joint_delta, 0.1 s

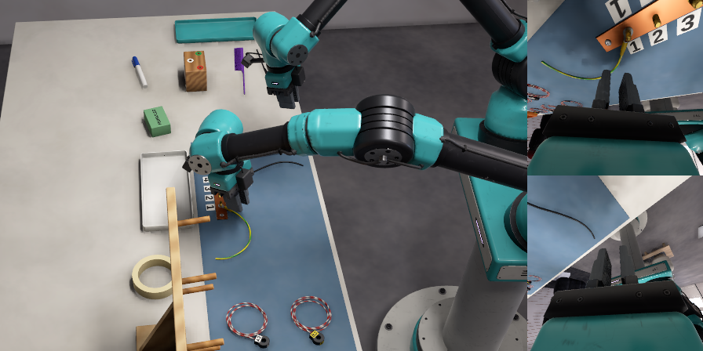R joints -14 40 99 -15 60 -131, 597 -153 942, -23 5 -97, -39 -92 4, 17. L joints -6 63 61 153 -75 -14, 717 102 854, -21 14 -97, -55 -83 0, 17. Camera 724 1271 2131, -4 -70 -71, -100 1 4

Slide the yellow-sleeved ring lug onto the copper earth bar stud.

L512442569500510498500
